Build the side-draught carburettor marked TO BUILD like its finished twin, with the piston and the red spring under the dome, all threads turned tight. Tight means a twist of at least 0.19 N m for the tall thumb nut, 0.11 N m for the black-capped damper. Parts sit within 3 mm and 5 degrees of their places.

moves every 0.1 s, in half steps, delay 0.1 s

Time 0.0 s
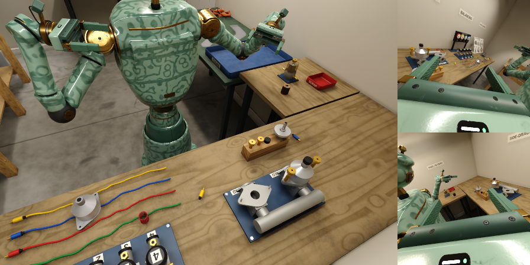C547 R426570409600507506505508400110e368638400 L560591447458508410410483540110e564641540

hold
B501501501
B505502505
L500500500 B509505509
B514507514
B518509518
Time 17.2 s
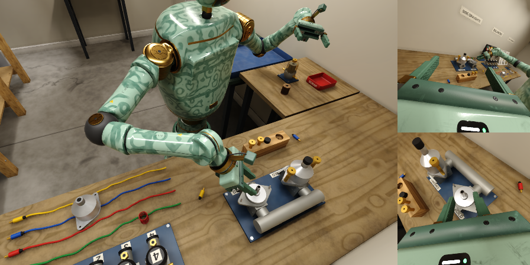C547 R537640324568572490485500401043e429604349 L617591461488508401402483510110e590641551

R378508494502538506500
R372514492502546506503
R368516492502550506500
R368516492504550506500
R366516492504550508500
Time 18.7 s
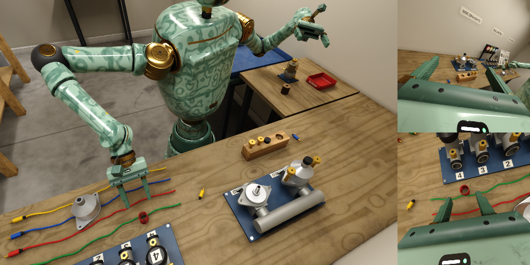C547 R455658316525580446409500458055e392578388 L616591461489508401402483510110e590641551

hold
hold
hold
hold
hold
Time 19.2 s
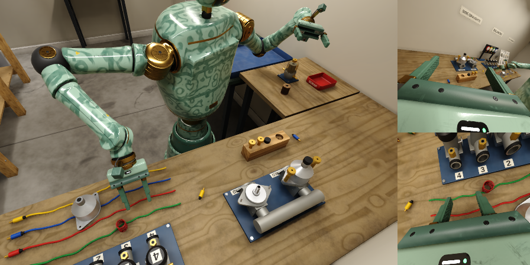C547 R455658316525580446409500458055e392579387 L616591461489508401402483510110e590641551

hold
R492488502500504500500
R484478502500510500500
R470480496500518500500
R458492487500524500500
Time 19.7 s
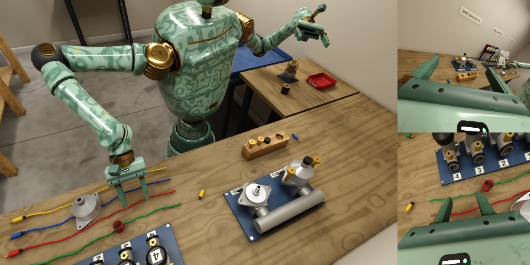C547 R451655316521580444406500465055e391577390 L616591461489508401402483510110e590641551

R454504479500526500500
R458514479500526500500
R474518484500518500500
R486516488500510500500
R496508494
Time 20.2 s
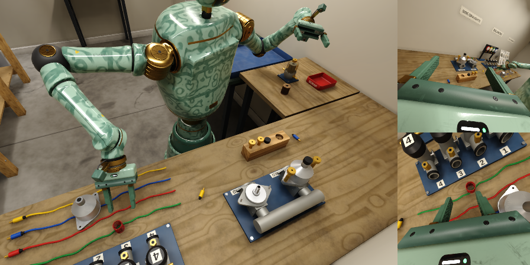C547 R443658311510580441402500482055e391580389 L616591461489508401402483510110e590641551

hold
hold
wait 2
R496486504
R490474506498500500500
R482484500
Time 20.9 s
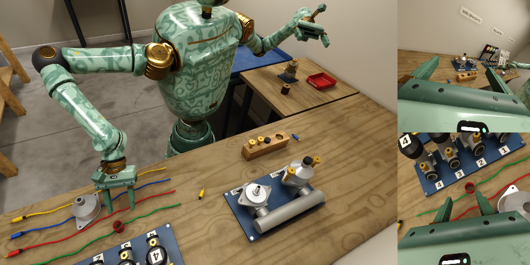C547 R442657312510580441401500483055e391578391 L616591461489508401402483510110e590641551

R478502492
R482514488
R492516490
R498512496
R500504498
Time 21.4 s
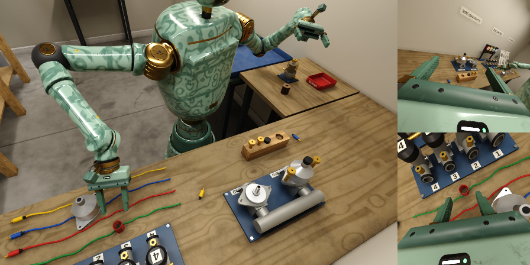C547 R438658310510580441401500483055e391579391 L616591461489508401402483510110e590641551

hold
hold
hold
R502510492
R502522482
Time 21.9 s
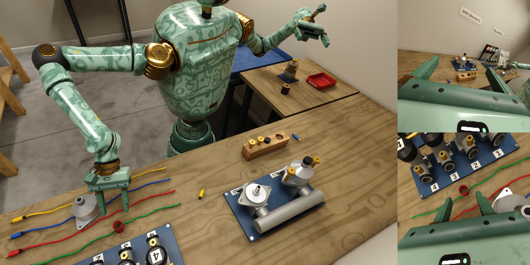C547 R439659309510580440401500483055e391579390 L616591461489508401402483510110e590641551

R504532474
R504536472
R504532474
R504528478
R504522484
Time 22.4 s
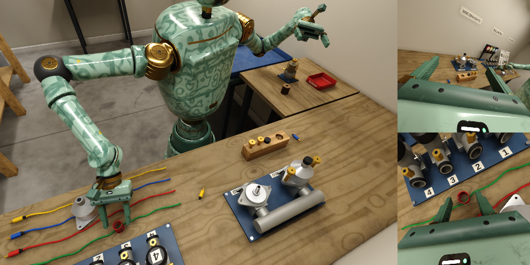C547 R440668302510580441402500483055e394585382 L616591461489508401402483510110e590641551

R502516488
hold
hold
hold
R500500500500500498460
R500500500500500498460
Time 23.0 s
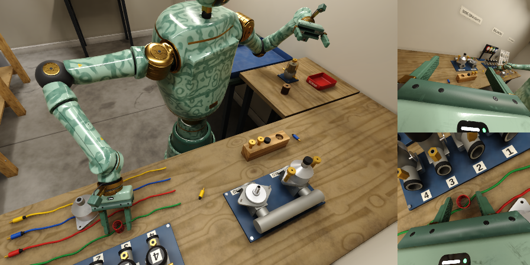C547 R440670301510580440402500483055e395586380 L616591461489508401402483510110e590641551

R498500500500500500460
R498498502500500500473
hold
hold
R500500500
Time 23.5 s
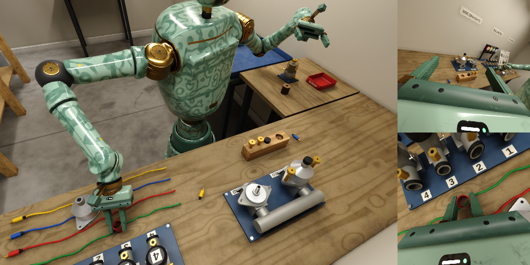C547 R440670301511580440402500483027e395586380 L616591461489508401402483510110e590641551

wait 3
R500480500
R502456500
R512430504500498502500
R526414506500494502500
R548408509500488500500e496484514
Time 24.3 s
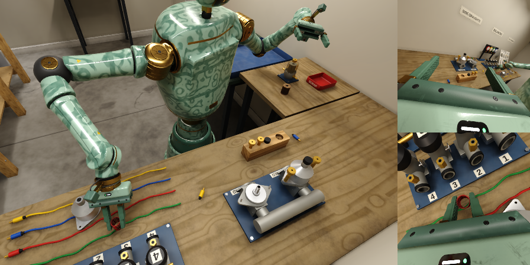C547 R442659301511580441402500482027e393581384 L616591461489508401402483510110e590641551

R570412513500482500500
R592424519500476500500
R608438522500472500500
R618452522500472500500
R622464524500472500500
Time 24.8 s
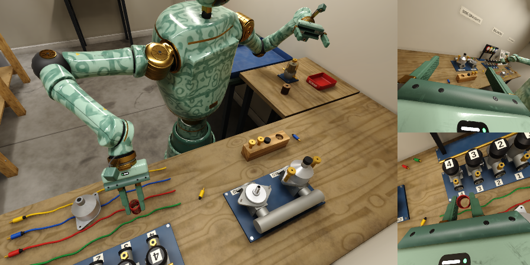C547 R464639306522580444407499463027e396581378 L616591461489508401402483510110e590641551

R624472526500470500500
R624480524500470498500
R626486524500472498500
R628488526500472500500
R628488526500472500500
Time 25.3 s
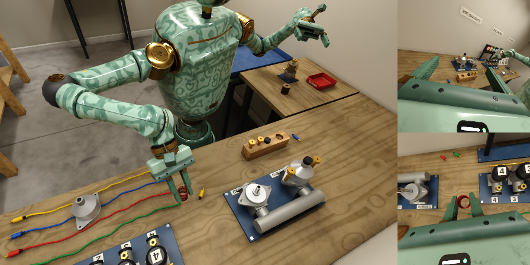C547 R498633312536580452420500440027e412594359 L616591461489508401402483510110e590641551

R626488526500472498500e595550437
R626490526500472498500e601536444
R624490526498474500500e605530452
R618496524500478500500
R608502522500484498500
